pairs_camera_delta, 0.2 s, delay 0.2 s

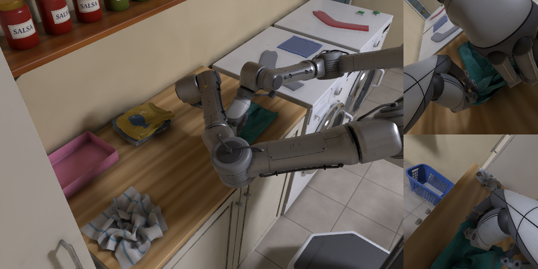R 119 9 1236, -2 77 63, -63 48 -61, 0, tips 18 48 131, 26 61 135, 6 59 134, -11 56 132. L 35 -35 1287, -2 77 64, -63 49 -61, 0, tips 19 -51 131, 26 -63 136, 5 -60 135, -11 -55 131. Base. Camera 915, 0 -75 -67

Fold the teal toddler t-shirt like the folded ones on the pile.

R: position x=+11 y=-21 z=-1 rotation rx=-0.7 ry=-0.5 rz=+0.6 thumb thumb_x=+3 thumb_y=+27 thumb_z=-15 index index_x=-5 index_y=-21 index_z=-10 middle middle_x=+0 middle_y=-8 middle_z=-4 ring ring_x=+0 ring_y=+1 ring_z=+0 | L: position x=+11 y=-21 z=-1 rotation rx=-0.7 ry=-0.5 rz=+0.6 thumb thumb_x=+3 thumb_y=-28 thumb_z=-16 index index_x=-5 index_y=+25 index_z=-11 middle middle_x=+0 middle_y=+11 middle_z=-6 ring ring_x=+0 ring_y=+0 ring_z=+0 | base forward=+0 left=+0 turn_left=+0.0
